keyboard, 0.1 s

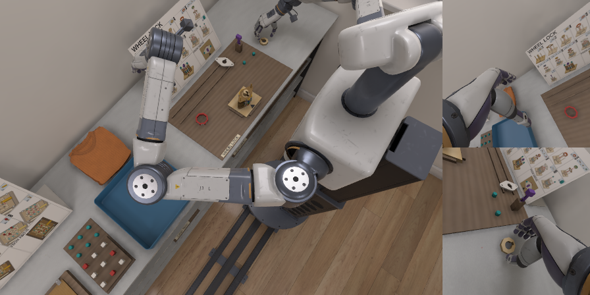R 195 994 966, 0 100 0, -99 0 -15, 53, tips 15 13 124, 21 81 125, 4 81 126, -13 82 122, -27 84 109. L -222 638 478, 0 100 0, 81 0 -59, 96, tips 15 12 123, 21 -106 124, 4 -106 125, -13 -107 122, -28 -104 102. Base. Camera 1880, -3 94 33, 100 3 0

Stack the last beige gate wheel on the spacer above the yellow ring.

R> f3 x1
